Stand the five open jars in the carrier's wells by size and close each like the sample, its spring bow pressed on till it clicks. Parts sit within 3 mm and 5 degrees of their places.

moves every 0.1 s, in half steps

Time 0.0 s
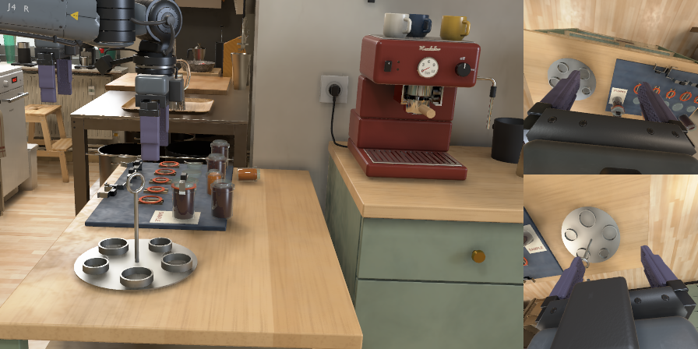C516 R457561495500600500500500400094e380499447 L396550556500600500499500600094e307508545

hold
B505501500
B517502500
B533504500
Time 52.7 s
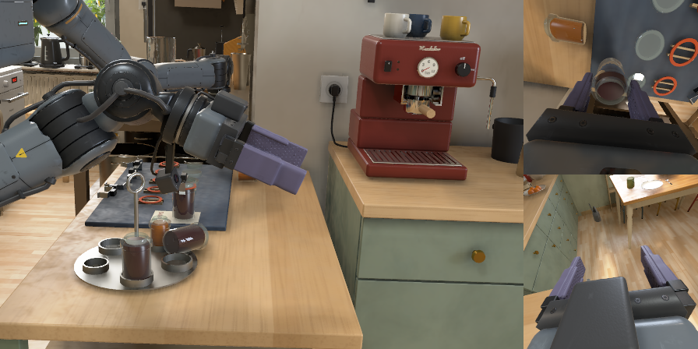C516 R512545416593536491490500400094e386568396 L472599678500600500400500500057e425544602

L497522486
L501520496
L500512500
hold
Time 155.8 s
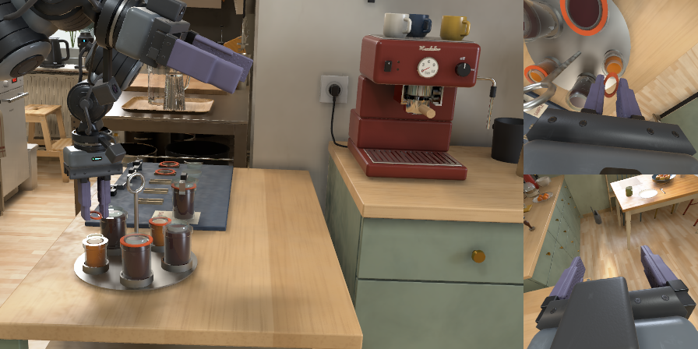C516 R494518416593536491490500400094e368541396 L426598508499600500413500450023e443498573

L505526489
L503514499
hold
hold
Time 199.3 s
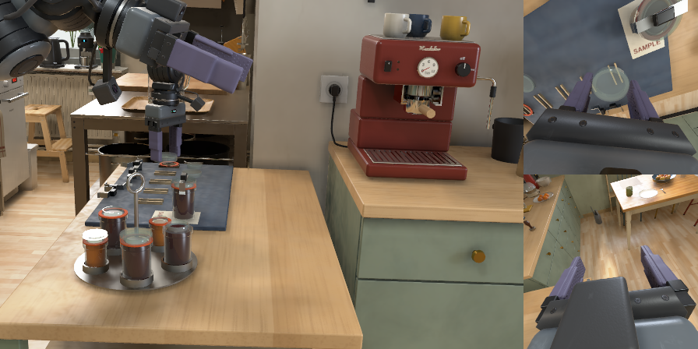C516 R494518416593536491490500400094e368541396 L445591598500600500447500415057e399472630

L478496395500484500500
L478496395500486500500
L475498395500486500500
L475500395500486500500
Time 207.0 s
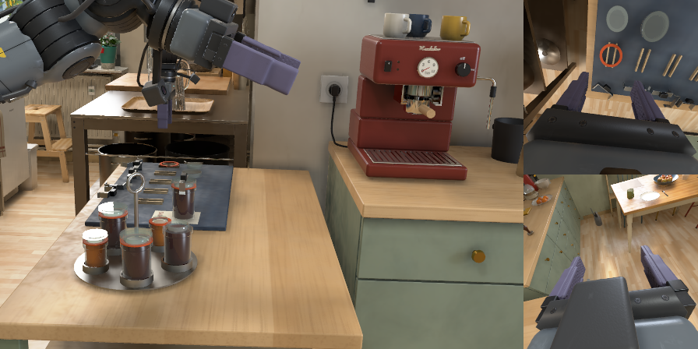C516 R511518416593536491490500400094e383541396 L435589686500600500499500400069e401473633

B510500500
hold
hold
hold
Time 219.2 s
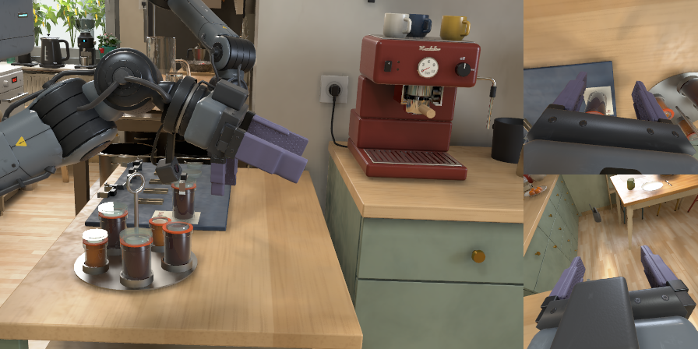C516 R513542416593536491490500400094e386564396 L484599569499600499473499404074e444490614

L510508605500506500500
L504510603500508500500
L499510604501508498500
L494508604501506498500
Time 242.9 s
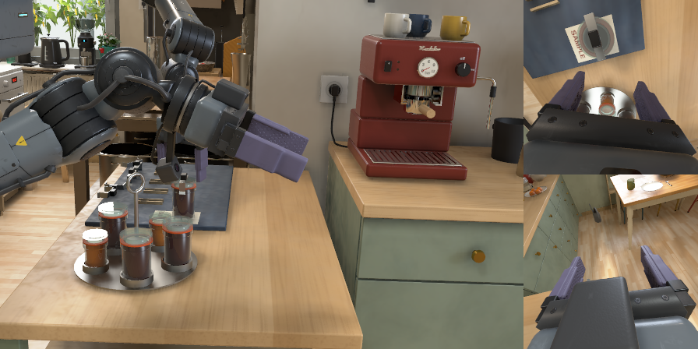C516 R513542416593536491490500400094e386564396 L461591563504599510592500461080e440491617

L494492608512468496500
L488496607512470496500
L482498605511470498500
L476500606513468499500
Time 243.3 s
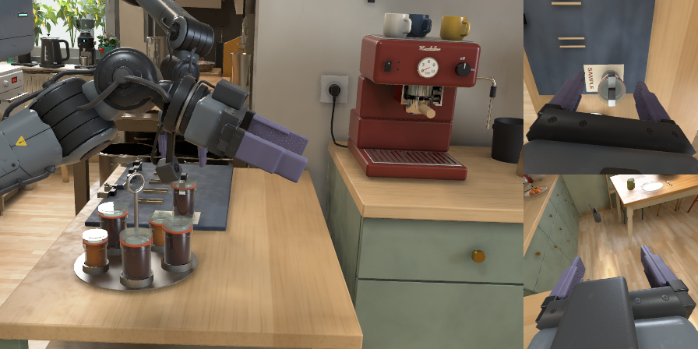C516 R513542416593536491490500400094e386564396 L459590584503598518598500482080e424489628

L473502604513468499500
L468504603513470499500
L467506602512470500500
L465506601512468500500
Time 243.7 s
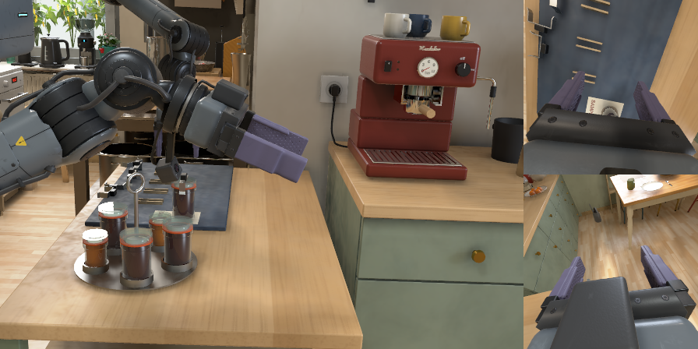C516 R513542416593536491490500400094e386564396 L451591610497596528600501509080e408489633

L463504600513468502500
L459504600512470503500
L456506600512470503500
L454506599512470503500
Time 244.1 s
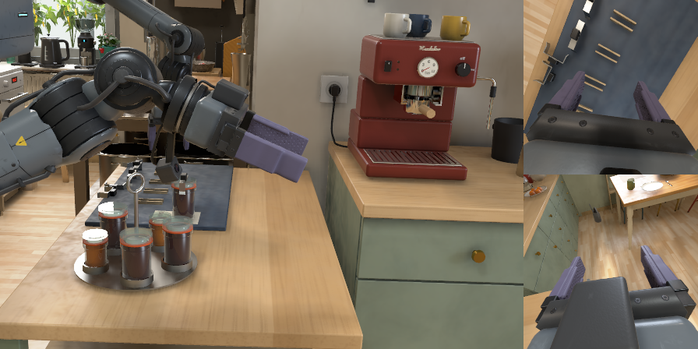C516 R513542416593536491490500400094e386564396 L442592633488593534595501532080e396489635

L454504596512470503500
L452506593511468505500
L449508593511468505500
L447510592510470507500
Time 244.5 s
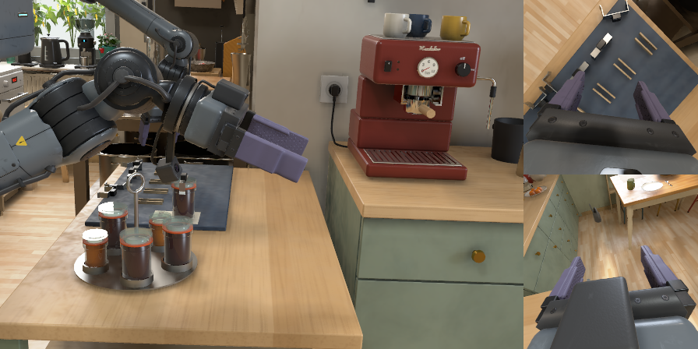C516 R513542416593536491490500400094e386564396 L431594654475589537584500554080e390489636

L445512591508470505500
L443516587510470507500
L442522586509470508500
L442528582507472507500
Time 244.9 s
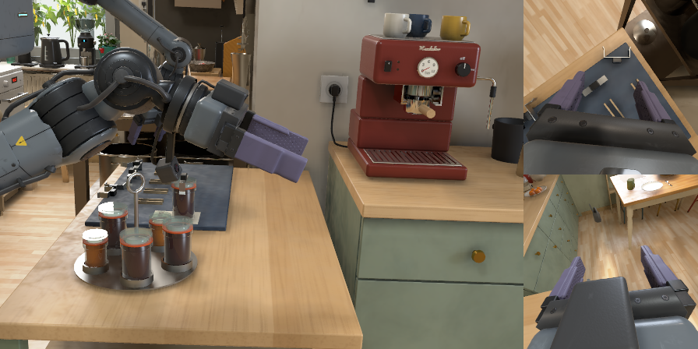C516 R513542416593536491490500400094e386564396 L418598673462585535569501572080e392489635

L445534577507472507500
L452544562507478507500
L466550545507484504500
L480544523503490502500
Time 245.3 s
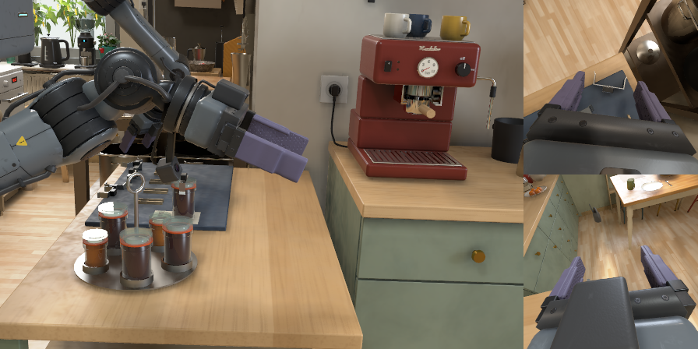C516 R513542416593536491490500400094e386564396 L409607685453582533557500582080e402495634

L493530507
L497516501
hold
hold
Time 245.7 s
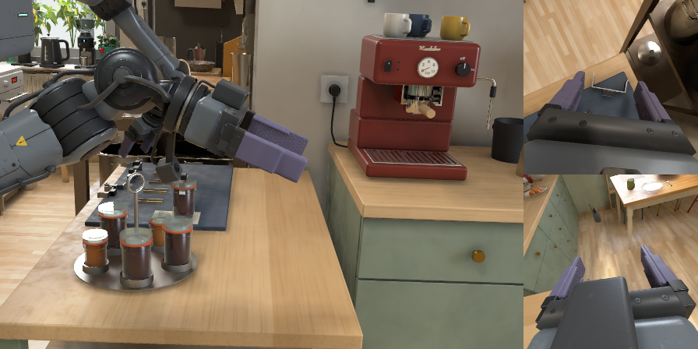C516 R513542416593536491490500400094e386564396 L408611686452582532556500583080e405498633

hold
L500506500
L499514502
L499524502
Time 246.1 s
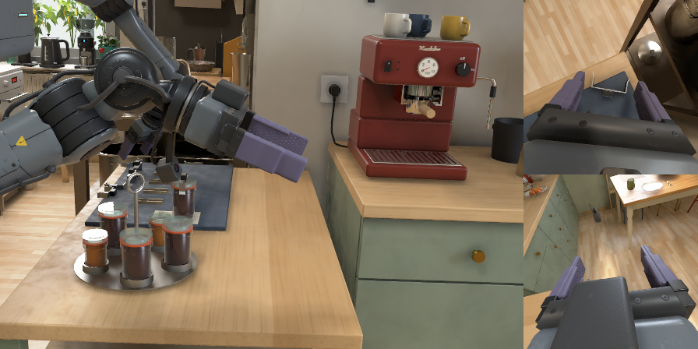C516 R513542416593536491490500400094e386564396 L408612686452582532556500583080e406499633

L498532503500502500500
L497526501
L500518500
hold
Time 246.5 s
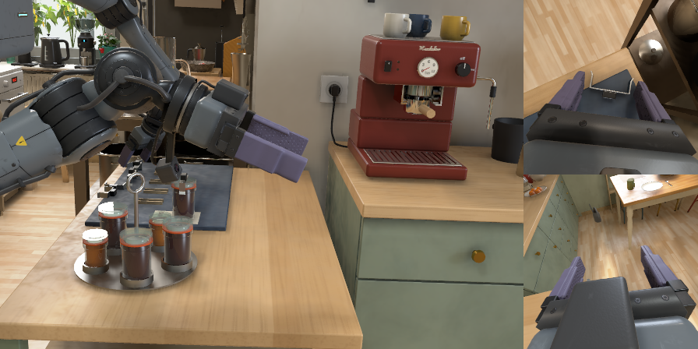C516 R513542416593536491490500400094e386564396 L408618687452582533557500582080e409503631

L500502500
hold
L499500502500500500460
L500500500500500500460
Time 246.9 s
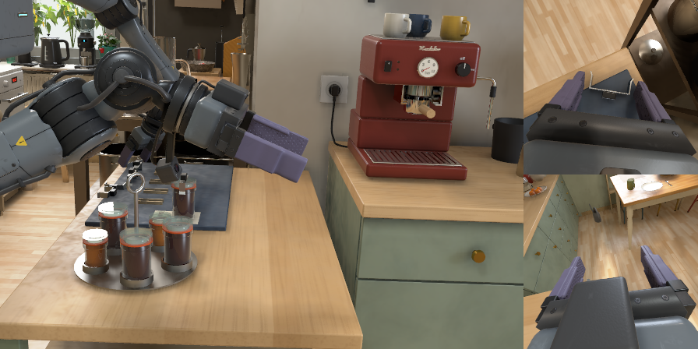C516 R513542416593536491490500400094e386564396 L407618687453582533557500582080e410503631

L500500500500500500460
L500500500500500500460
L500500500500500500460
L500500500500500500490
L500500500500500500490
L500500500500500500490
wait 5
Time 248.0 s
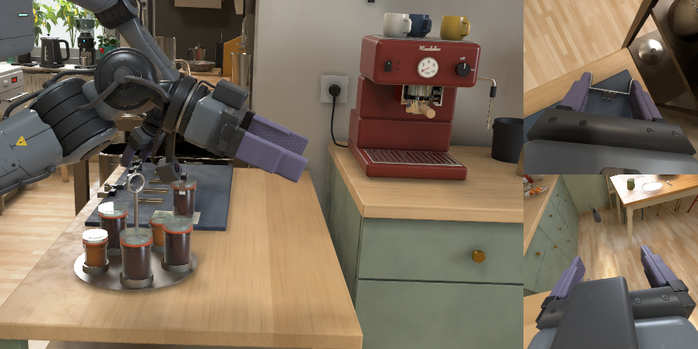C516 R513542416593536491490500400094e386564396 L407618687453582533557500582063e409503631

L500488500
L502472497498500499500
L508454484496504495500
L515444467494508491500
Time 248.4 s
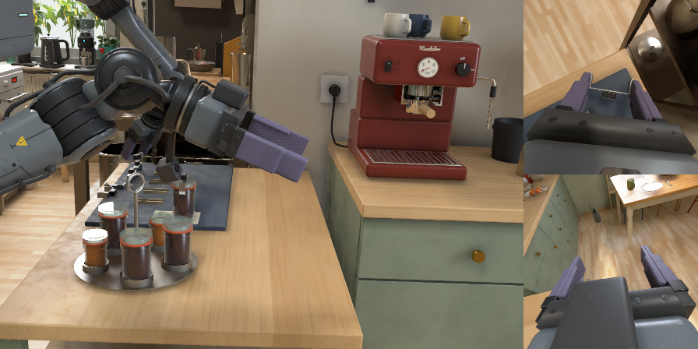C516 R513542416593536491490500400094e386564396 L409612685455583532558500581063e404498633

L523450439488514485500
L531460415483520482500
L536470404480522480500
L538480401478522479500
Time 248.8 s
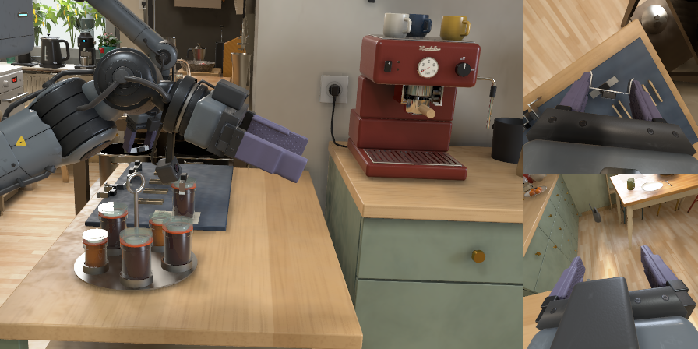C516 R513542416593536491490500400094e386564396 L416602666473592527570500571063e385488636

L536484401478522479500
L534484400477522480500e446486496
L533484398476522482500e454494494
L532486397473522483500
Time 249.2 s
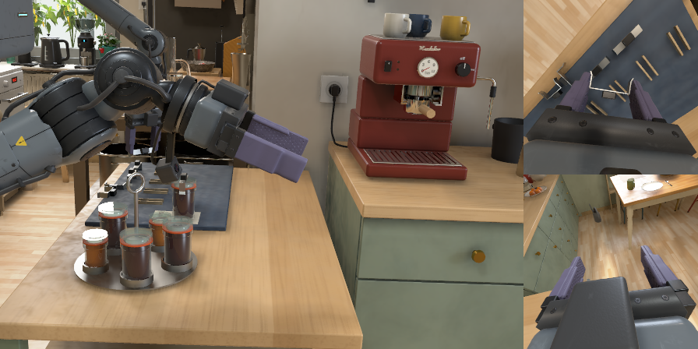C516 R513542416593536491490500400094e386564396 L423599644490599513581500558063e374484635

L530484395473522483500
L530482395474522485500
L530484395473522487500
L527484396471522486500e488504497
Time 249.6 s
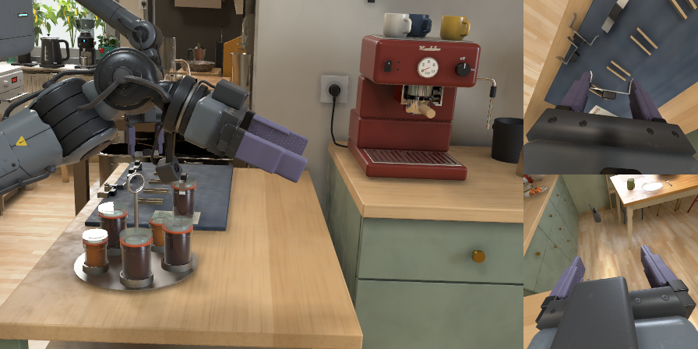C516 R513542416593536491490500400094e386564396 L430595621502600494590501543063e369483634

L526482395471522486500e491508496
L524480394472522489500e503506499
L524480394471522490500e509506504
L523480395469524492500
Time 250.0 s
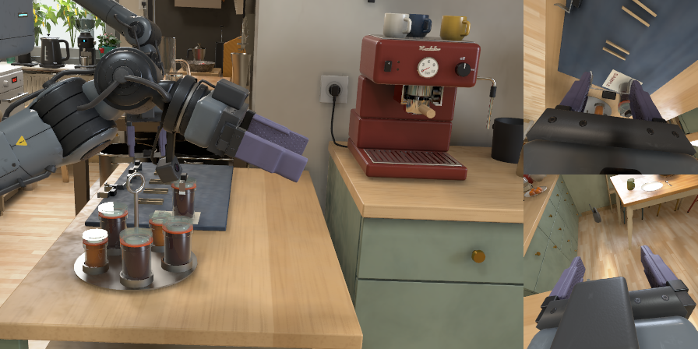C516 R513542416593536491490500400094e386564396 L435590597507596472596501527063e369484634

L520480396469524492500
L518478395470522495500
L517478394470522495500
L514478394469522496500
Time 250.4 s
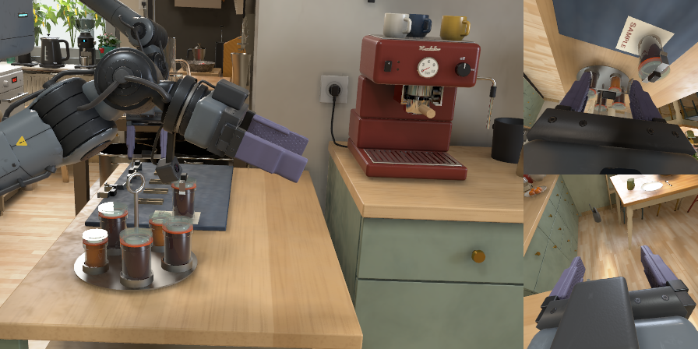C516 R513542416593536491490500400094e386564396 L439586574504587450600500510063e376486635

L507480395469522499500
L503480397469522499500
L494484396469522499500
L486492398471522500500
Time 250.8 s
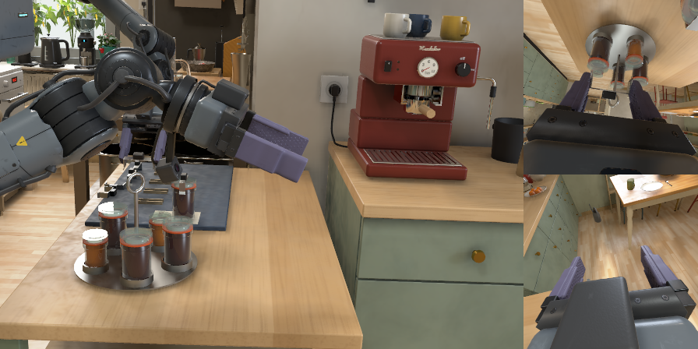C516 R513542416593536491490500400094e386564396 L438582551494573432600501492063e389489636

L473504402472522503500
L465518410472520506500
L465538432478514505500e572532485
L472552455484510502500e563528484
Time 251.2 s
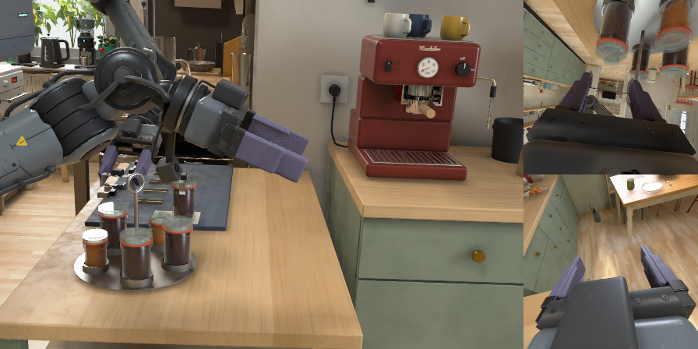C516 R513542416593536491490500400094e386564396 L432586534483560422598501479063e406495633

L484546480493506500500
L493534496
L499518502500500500500
hold
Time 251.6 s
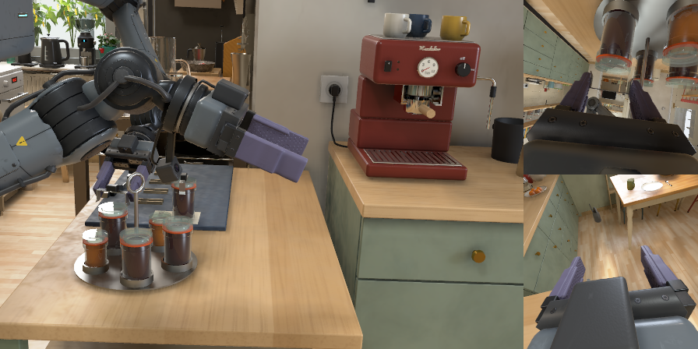C516 R513542416593536491490500400094e386564396 L430594531480557420597501477063e412499631

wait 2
L500500500
L499504502
L499508502
L498510499
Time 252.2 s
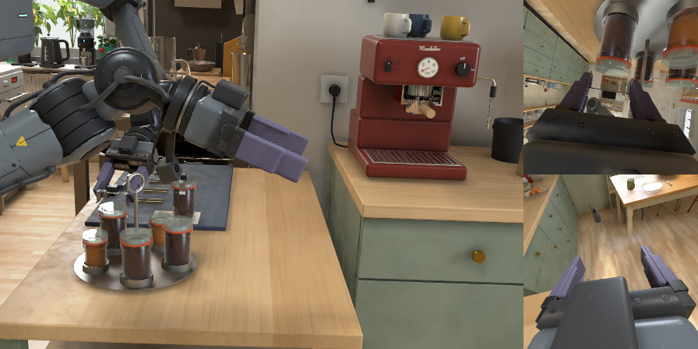C516 R513542416593536491490500400094e386564396 L430595532481557420597501477063e412499631

L498510499
L500512500
L502512501
L500510500
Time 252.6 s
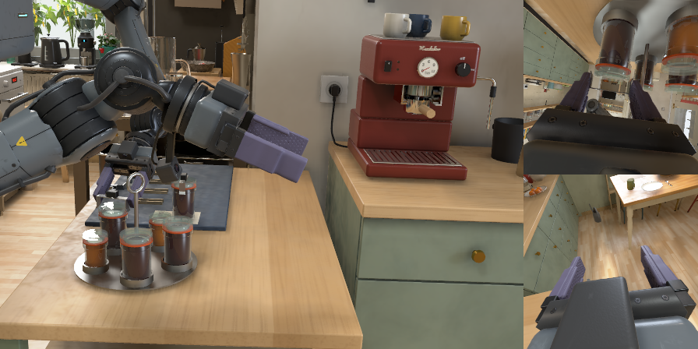C516 R513542416593536491490500400094e386564396 L430597531480557420597501477063e414501630

L500510500
L500512500
L500512500
L500510500
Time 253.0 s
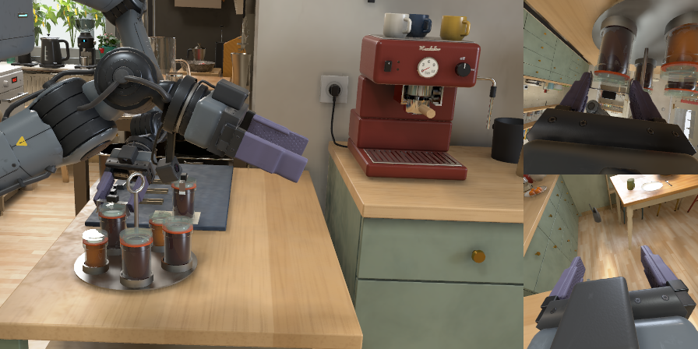C516 R513542416593536491490500400094e386564396 L430600531481557420597501477063e415502630

L500510500
L500512500
L500512500
L499512502
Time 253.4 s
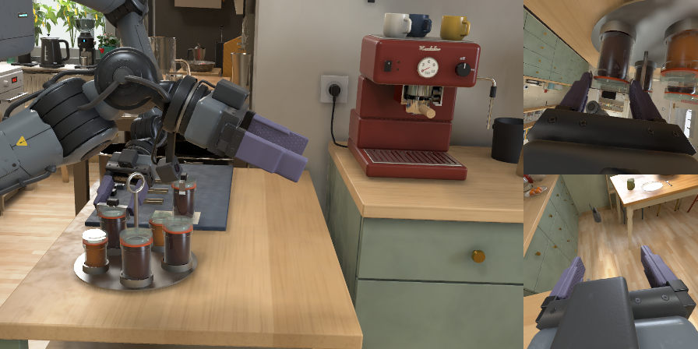C516 R513542416593536491490500400094e386564396 L430601531480557420597500476063e416503629

L499518502
L499522502
L499518502
L499512502
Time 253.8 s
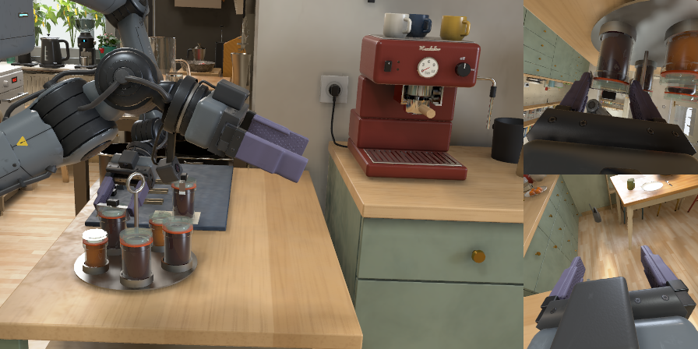C516 R513542417593536491490500400094e386564396 L430602531480555419597500476063e416503629

L499508502
L499502502
L500498500
L500494500
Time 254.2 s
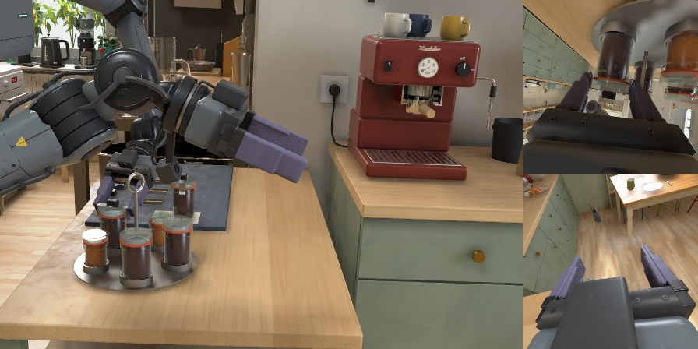C516 R513542416593536491490500400094e386564396 L430602531480557420597500477063e416503629

L501492503
hold
hold
L500502500
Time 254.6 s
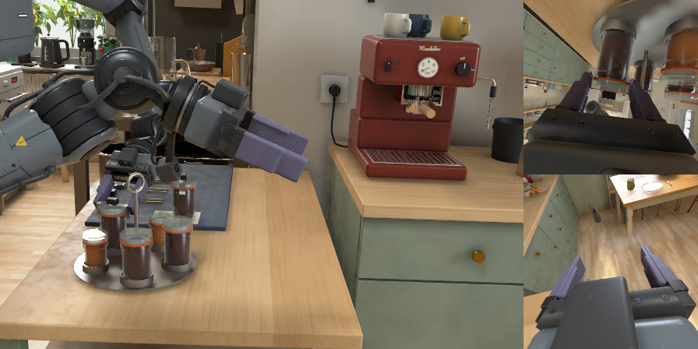C516 R513542416593536491490500400094e386564396 L430601531481557420597501477063e415503629

L500504500500500500512
hold
hold
hold
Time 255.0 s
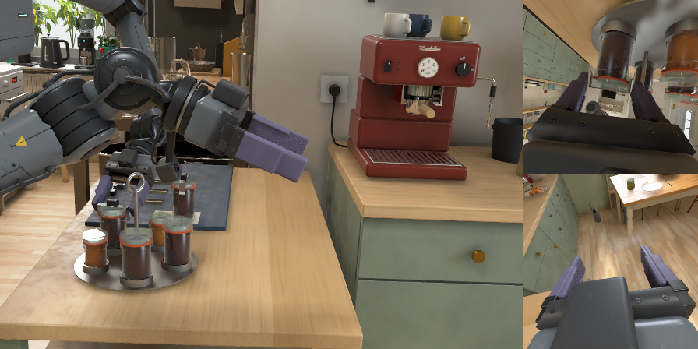C516 R513542416593536491490500400094e386564396 L430601531481557420597501477075e415503629

hold
hold
R500496500 L500498500
R500484500e500484500 L500486500e503482499
R500468500e497466501 L502468501e503466499
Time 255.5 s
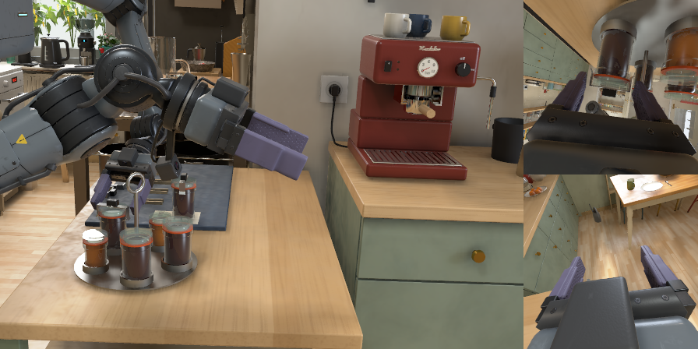C516 R512540416593536491490500400094e386563396 L430600531481557420597501477075e415501629

R500456500e500458500 L502456501e500456500
R500450500e506460502 L500448500e493454503
R500454500e504460501 L500454500e496456502
R500458500e500460500 L500460500e500458500
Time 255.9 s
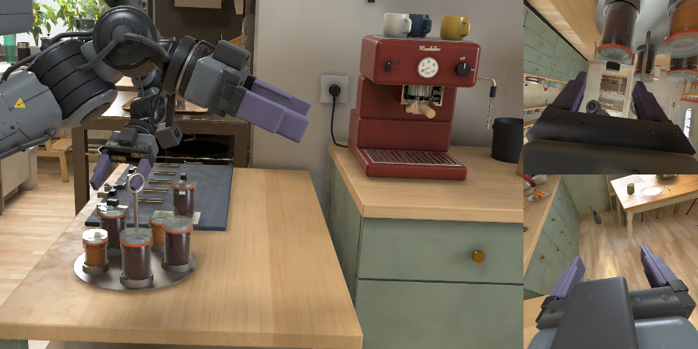C516 R513529416593536491490500400094e387554396 L430589532481557420597501477075e415491630

R500462500e500460500 L500462500e500460500
R500460500e500460500 L500460500e500460500
R500462500e500460500 L500460500e500460500
R500468500e496460499 L500468500e504464498
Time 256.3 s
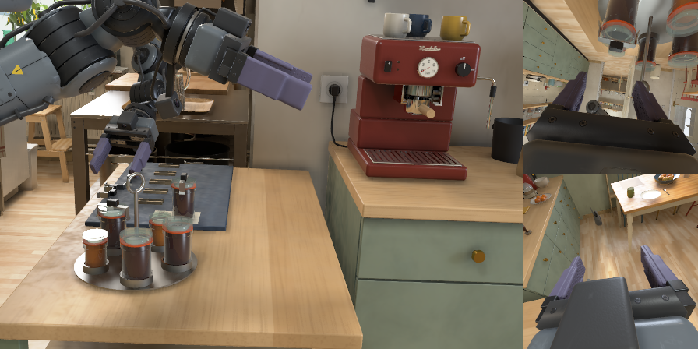C516 R513521416593536491490500400094e387545396 L430580531481557420597501477075e415482630

R500482500e493468500 L500484500e508476495
hold
hold
hold
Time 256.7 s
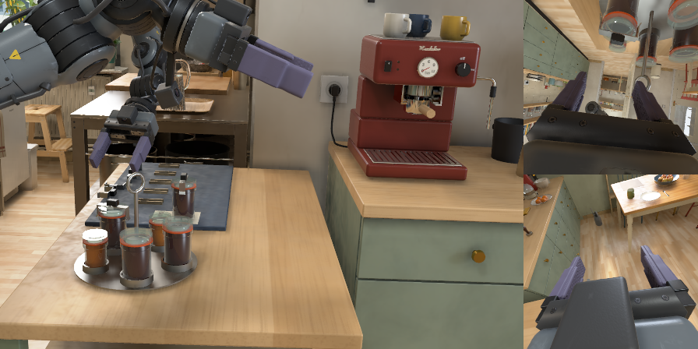C516 R513519416593536491490500400094e386541396 L430578531480557420597501477075e416480629

hold
L500498500
B495500500
R500500500 B482499500
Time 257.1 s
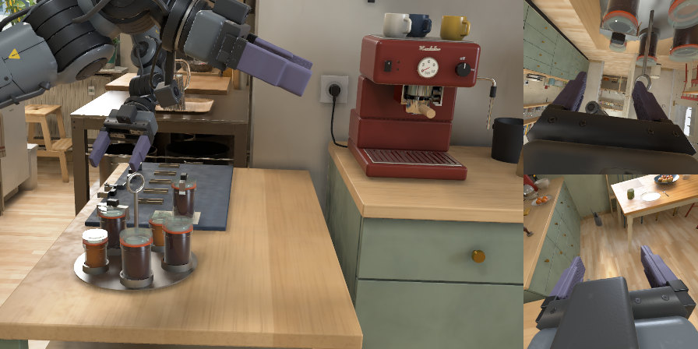C516 R512518416593536491490500400094e385541396 L429578531481557420597500477075e415479629

B467497500
B457496500
B456496500
B464497500
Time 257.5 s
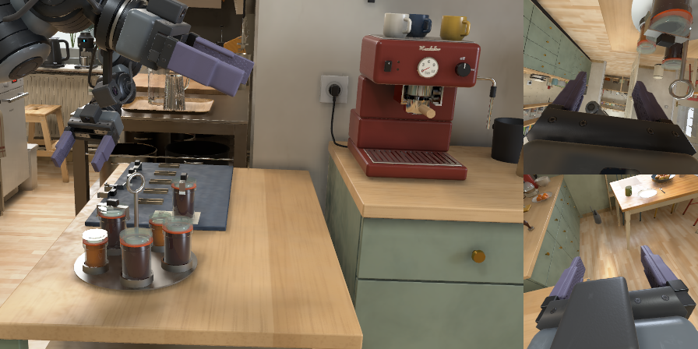C516 R493519415593536491490500400094e368541395 L410578530480557420597501477075e398479628

B479499500
hold
hold
hold
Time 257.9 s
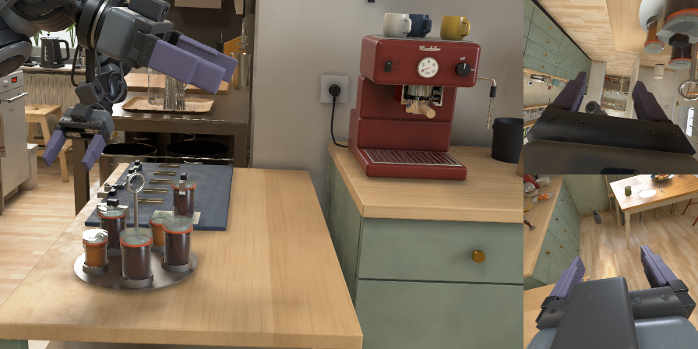C516 R490518415593536491490500400094e363541395 L407578530481557420597500477075e393479627

hold
hold
hold
L503504509504500498500
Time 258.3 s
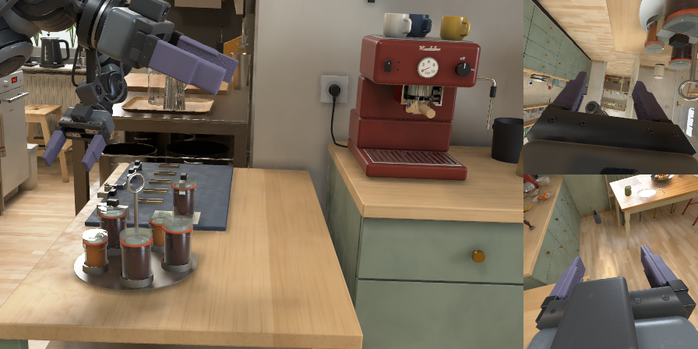C516 R490518414593536491490500400094e363541395 L407578530481558421597500477075e393479627

L506508520508498498500
L512514536518498498500
L517520554528498494493
L518524567532496492500
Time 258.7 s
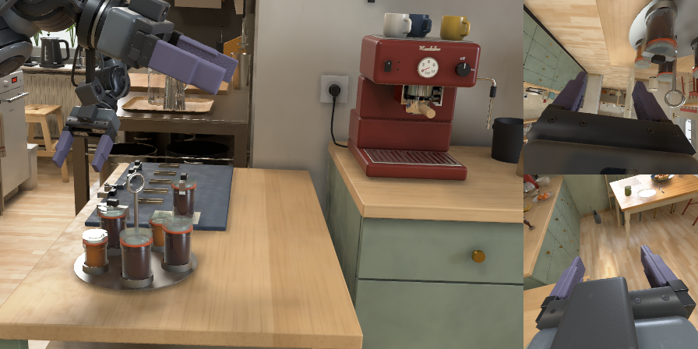C516 R490518414593536491490500400094e363541395 L410582540484570430598501479075e390477629

L517528576533496493500
L518528579536496492500
L516528577538496494500
L512526580538496494500
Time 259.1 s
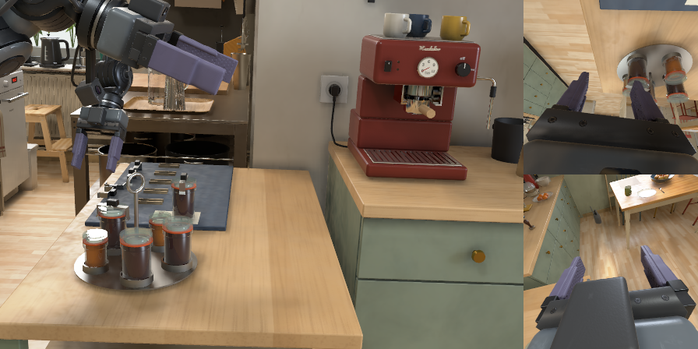C516 R490518415593536491490500400094e363541395 L414588557491587452598501482068e386474630

L511526581538496494500
L509526582537496495500
L507526581537498495500
L504524582537498495500
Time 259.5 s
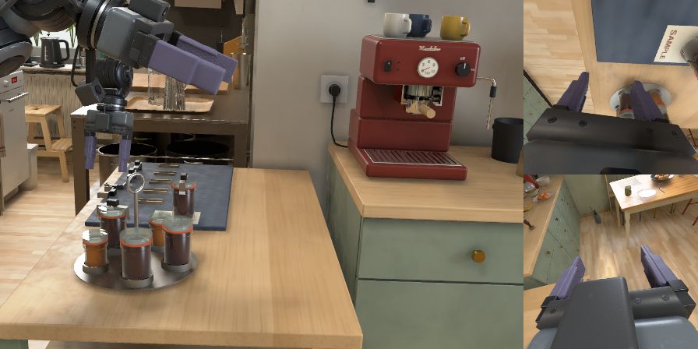C516 R490518414593536491490500400094e363541395 L416594575496597477599501485068e384473631

L501524582537496495500
L499524583538496494500
L497522582538496494500
L492522581538496496500
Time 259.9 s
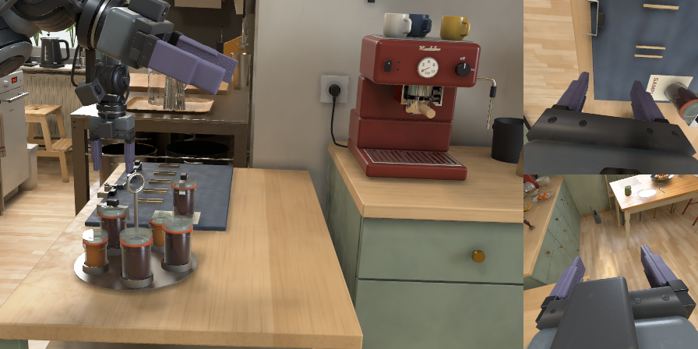C516 R490518415593536491490500400094e363541395 L415599594500600505599500488068e384474631

L492522581538496496500
L491520580537496495500
L488520581535496497500
L485520581537496498500
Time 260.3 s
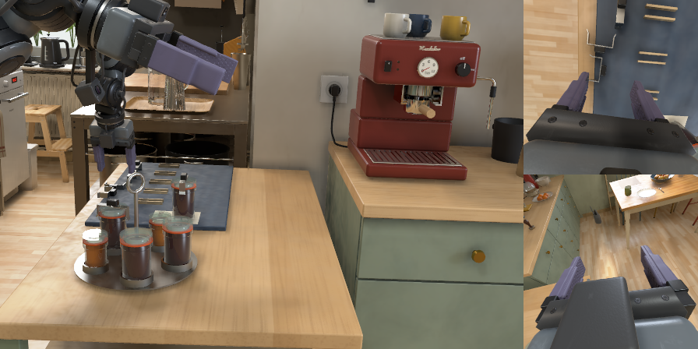C516 R490518415593536491490500400094e363541395 L413603612502594533600501491068e386477630

L483520577538496496500
L480524571535496497500
L482526560530496498500
L490524541520498499500
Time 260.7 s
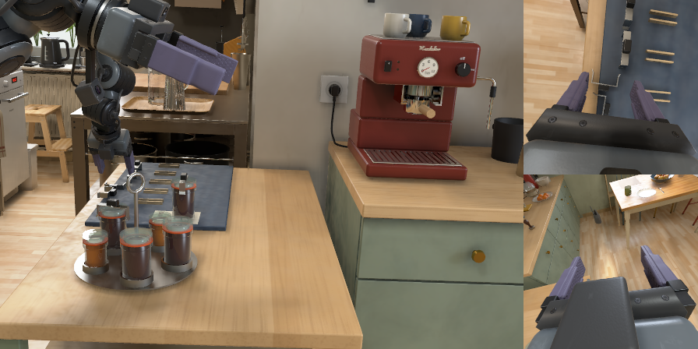C516 R490518414593536491490500400094e363541395 L410609627503584555600500494068e391483627

L496520521510500499500
L497512508
L499504502
hold
hold
